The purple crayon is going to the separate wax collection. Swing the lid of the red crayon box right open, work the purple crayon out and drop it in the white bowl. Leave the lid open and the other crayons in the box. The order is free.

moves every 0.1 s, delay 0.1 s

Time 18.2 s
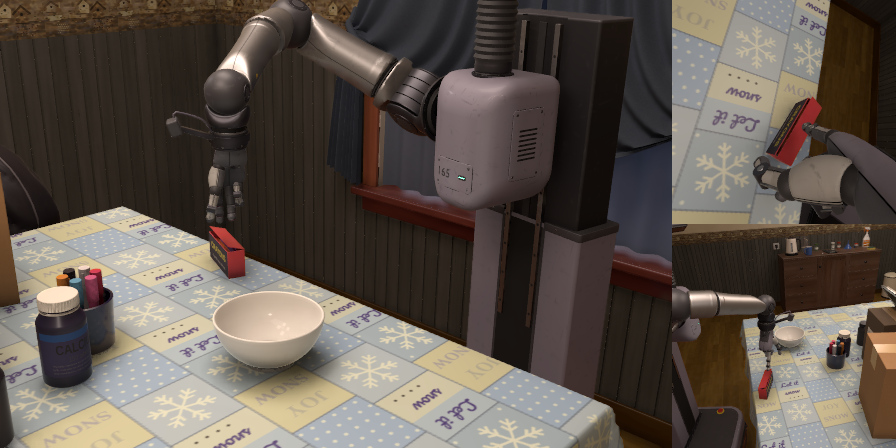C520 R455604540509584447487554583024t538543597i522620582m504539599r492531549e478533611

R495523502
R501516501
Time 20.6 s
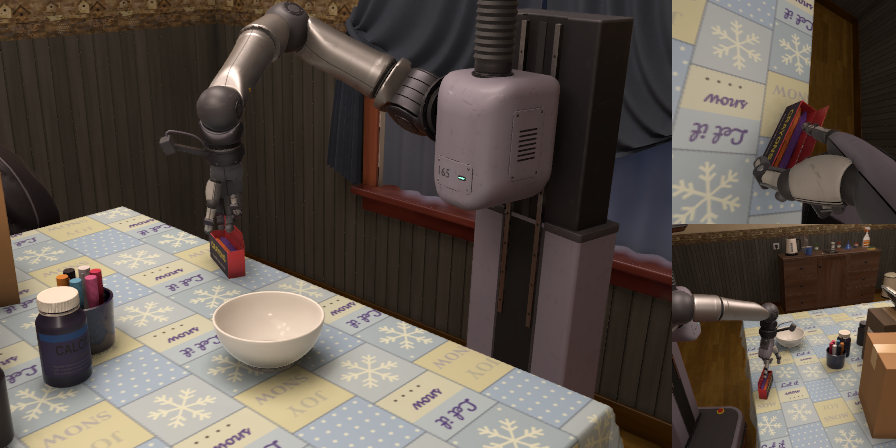C520 R454609545509587451496549587024t538543597i522620582m504539599r492531549e477535611

hold
hold
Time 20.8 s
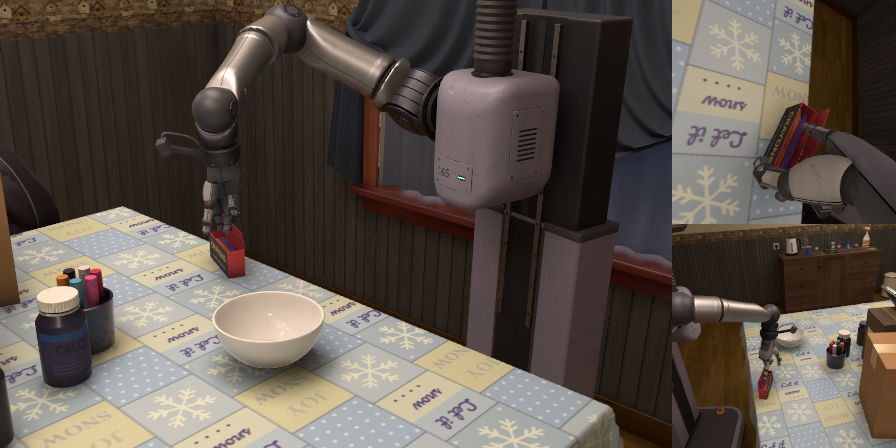C520 R453610545510587451497549587024t538543597i522620582m504539599r492531549e477535611

R499505503501501496500
R497511506502502492500
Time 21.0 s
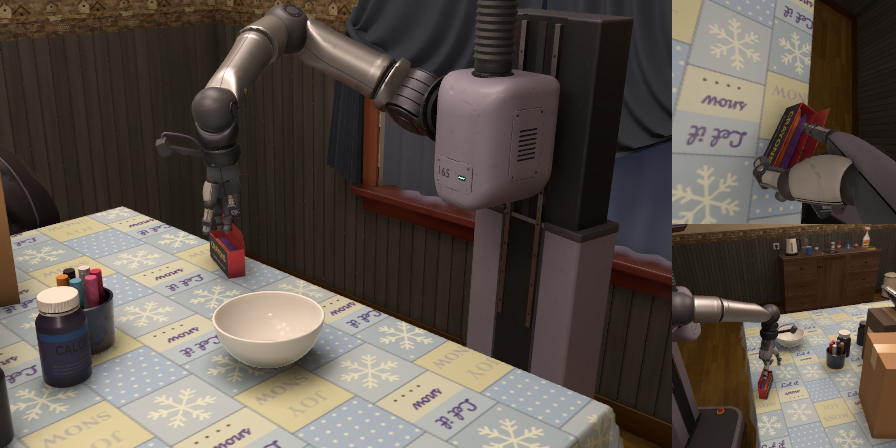C520 R453610545510587451497549587024t538543597i522620582m504539599r492531549e477535611

R496515506503502490500
R496515504504501491500
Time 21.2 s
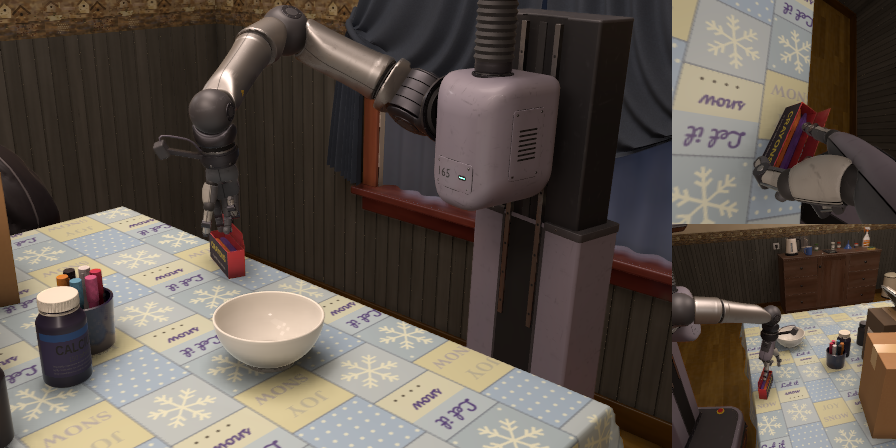C520 R453611546513587452499549587024t538543597i522620582m504539599r492531549e476536610

R499512501503499494500
R501508500
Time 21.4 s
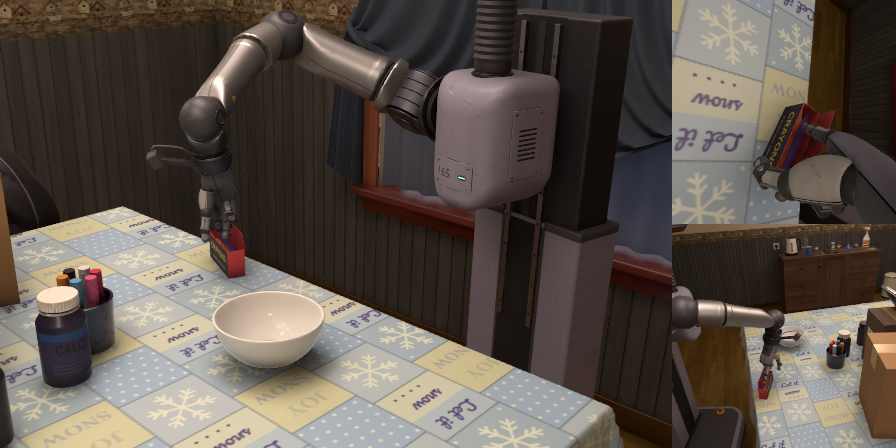C520 R452614547517587453503547588024t538543597i522620582m504539599r492531549e475538609

R502505500500498499500
hold
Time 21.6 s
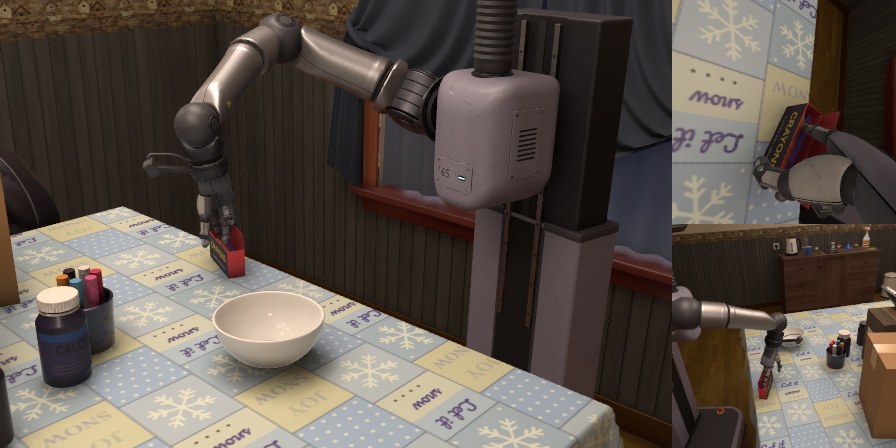C520 R452616547520587455503545589024t538543597i522620582m504539599r492531549e475539608

hold
hold
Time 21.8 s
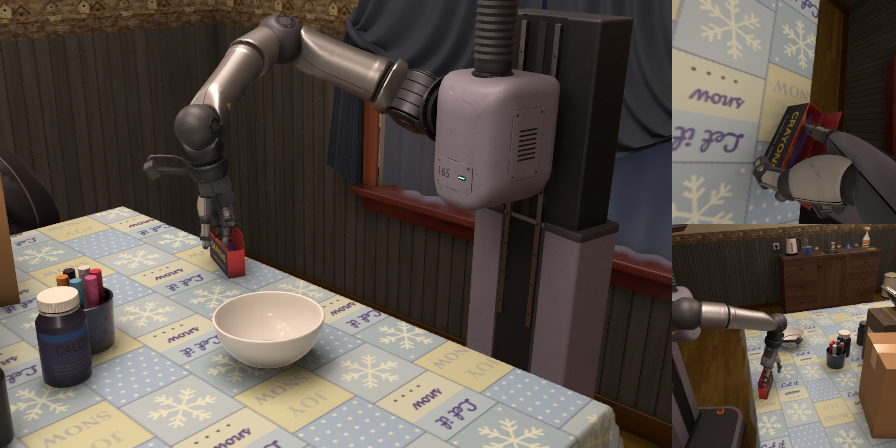C520 R452616547521587455503545589024t538543597i522620582m504539599r492531549e475539608

R501501500
R503502501499498500500
R505501502498493499500
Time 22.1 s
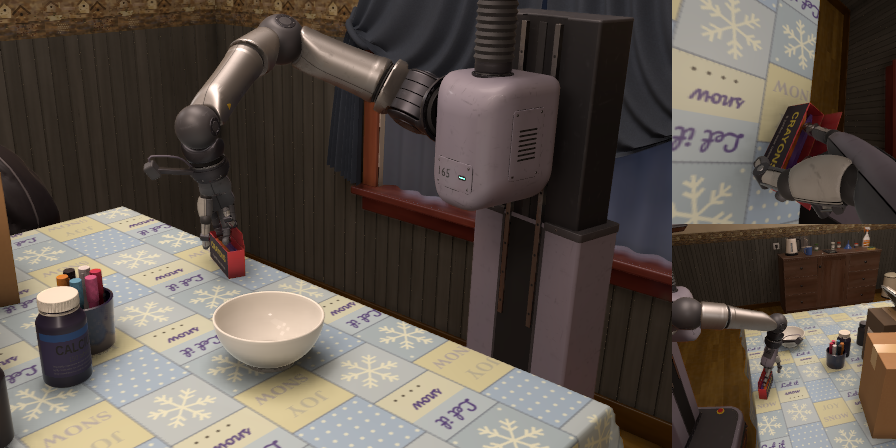C520 R452616547521587455502545589024t538543597i521620582m504539599r492531549e475539608

R509500503497488499500
R511499504496484500500
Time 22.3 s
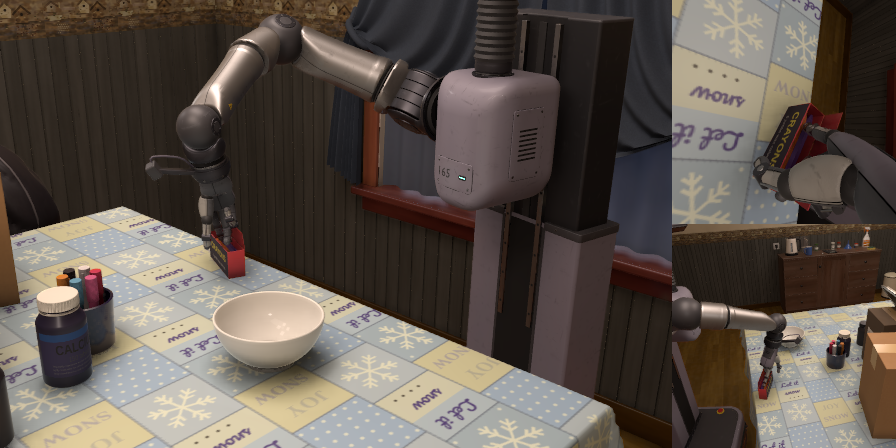C520 R453616548523587456499546589024t538543597i521620582m504539599r492531549e475539608

R513499504495482502500
R514499505494482505500
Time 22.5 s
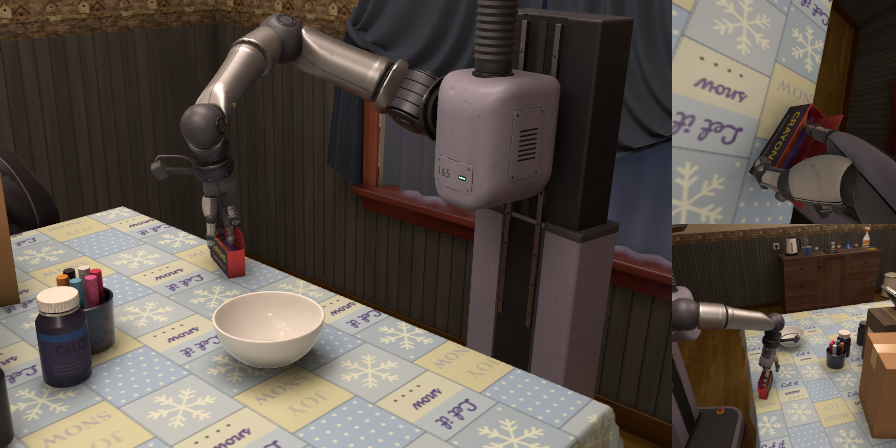C520 R455616548527586457490547588024t538543597i522620582m504539599r492531549e475539609

R515500506494482507500
R515501506494482509500
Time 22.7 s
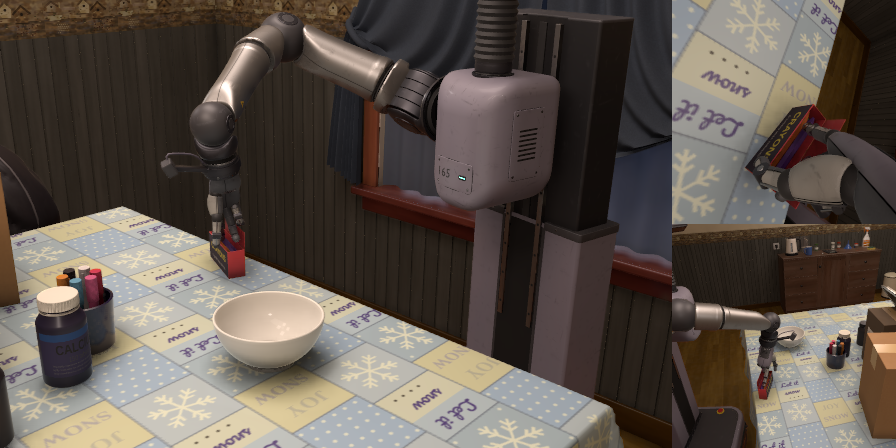C520 R457616549529586457480549585024t538543597i522620582m504539599r492531549e476539612

R514502506495482510500
R513502506495484509500
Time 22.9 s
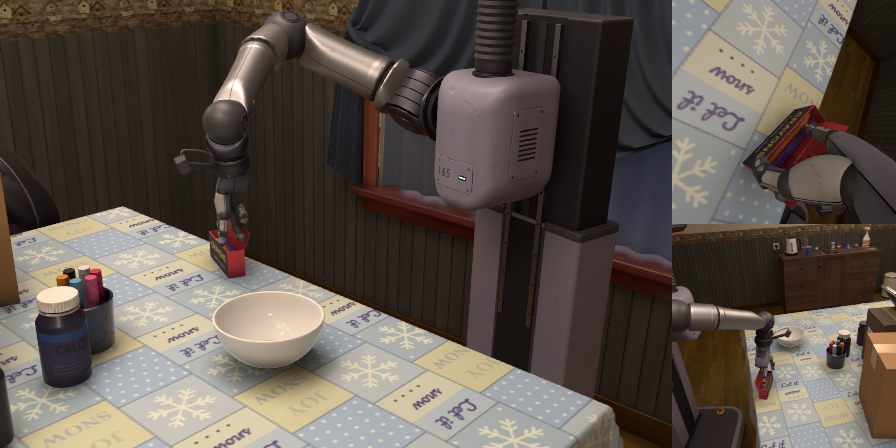C520 R459616550528586458469550581024t538543597i522620582m504539599r492531549e477539615

R511502506496485507500
R508502505497488504500
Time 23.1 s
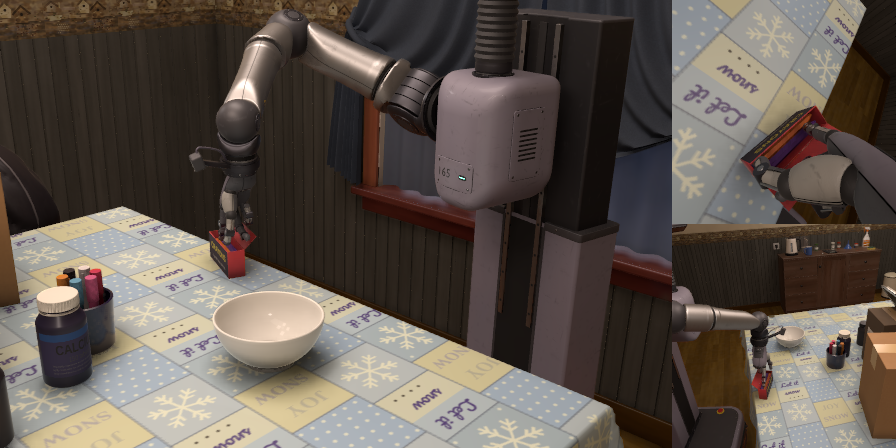C520 R461616551527587458459550576024t538543597i521621582m504539599r492531549e478538618

R506501503498491502500
R502500501497497499500
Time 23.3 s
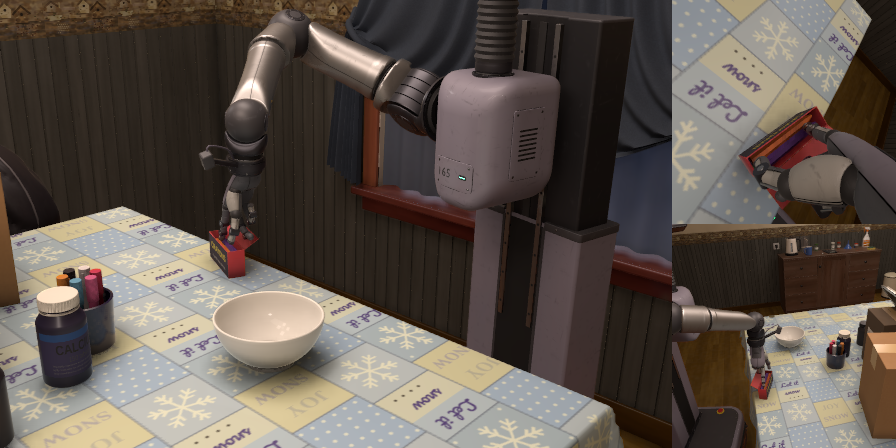C520 R462616552528587459452549573024t538543597i522621582m504539599r492531549e478538621

R500497499496502498500
R497491498494506496500
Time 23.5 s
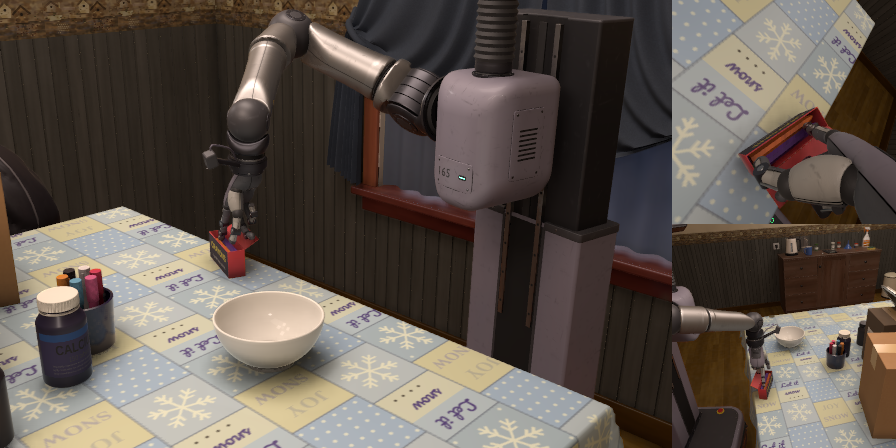C520 R463616553529587459451550571024t538543597i522621581m504539599r492531549e479539622

R495485497492509495500
R495482496492511495500
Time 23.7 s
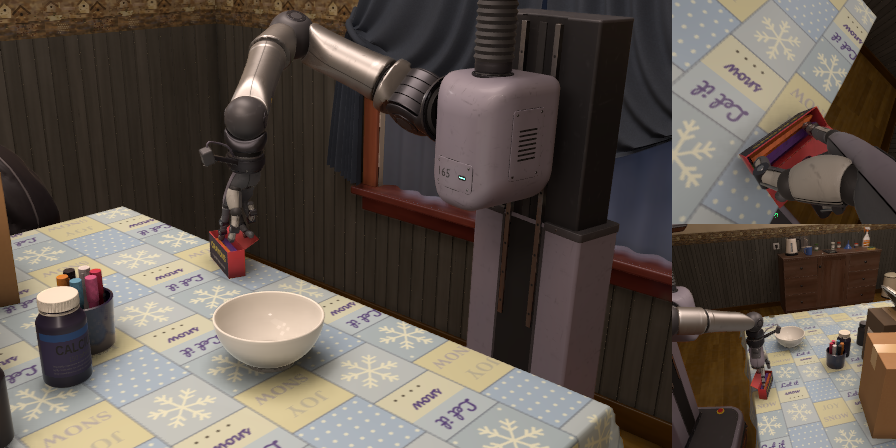C520 R462614552529585455454553571024t538543597i522620582m504539599r492531549e479539623

R496481495493512496500
R496485494495511497500
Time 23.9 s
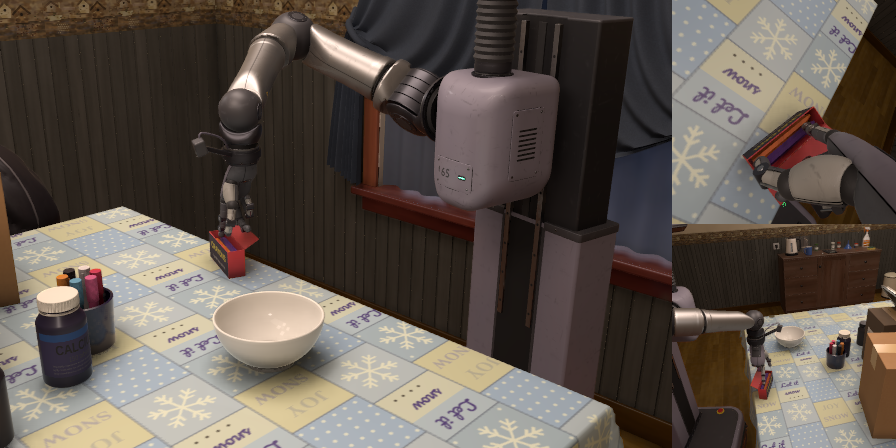C520 R461611552528582449461558571024t538543597i522620582m504539599r492531549e480540625

R497488493496510498500
R498493495498507499500
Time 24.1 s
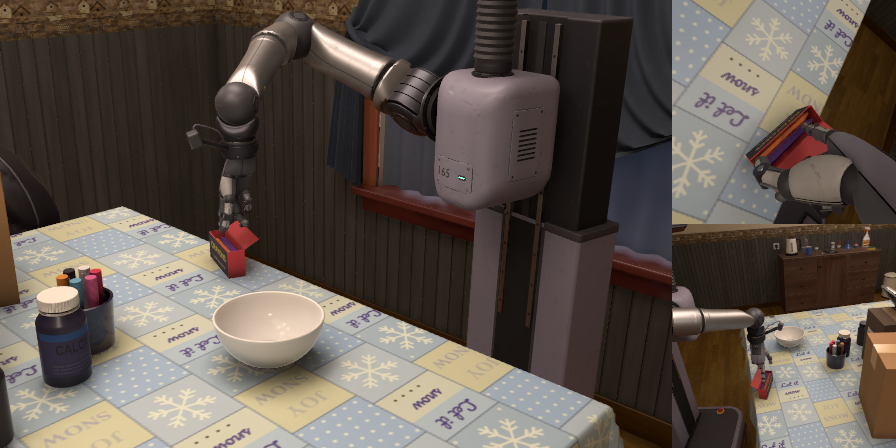C520 R460609550526580445466561572024t538543597i522620582m504539599r492531549e480540626

hold
hold
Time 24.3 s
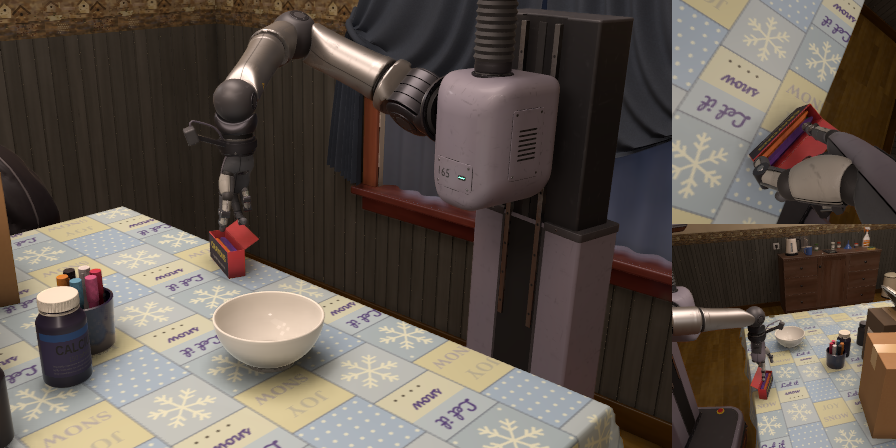C520 R460608550524579443470562573024t538543597i522620582m504539599r492531549e480539626

hold
R499502507499500500500
